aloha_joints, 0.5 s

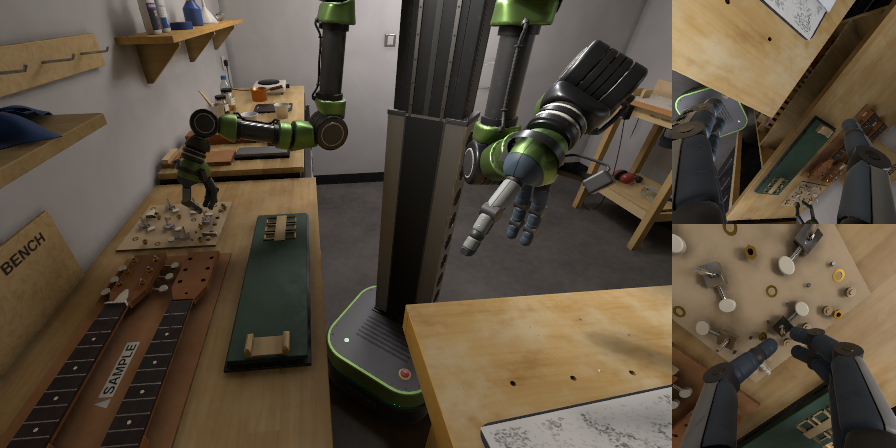R joints 36 -2 108 20 -75 139, 437 -446 70, -5 -8 -100, -100 -6 6, 14, tips 0 -16 146, 12 15 147, -12 15 147. L joints 32 -3 141 40 -92 148, 440 323 273, 27 -9 -96, 91 -31 29, 126, tips 0 75 145, 12 -74 147, -12 -74 147. Torso joints 756. Base. Camera 880 360 557, -67 -49 -56, -58 81 -2
[0.557, -0.061, 2.457, 0.705, -1.612, 2.591, 1.00, 0.000, 0.075, 0.145, 0.012, -0.074, 0.147, -0.012, -0.074, 0.147, 0.621, -0.034, 1.877, 0.355, -1.301, 2.428, 0.11, 0.000, -0.016, 0.146, 0.012, 0.015, 0.147, -0.012, 0.015, 0.147, 0.756, 0.000, 0.000, 0.000]

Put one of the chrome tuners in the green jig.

[0.557, -0.061, 2.457, 0.705, -1.612, 2.591, 1.00, 0.000, 0.075, 0.145, 0.012, -0.074, 0.147, -0.012, -0.074, 0.147, 0.620, -0.041, 1.818, 0.362, -1.240, 2.405, 0.08, 0.000, -0.015, 0.146, 0.012, 0.014, 0.147, -0.012, 0.014, 0.147, 0.756, 0.000, 0.000, 0.000]
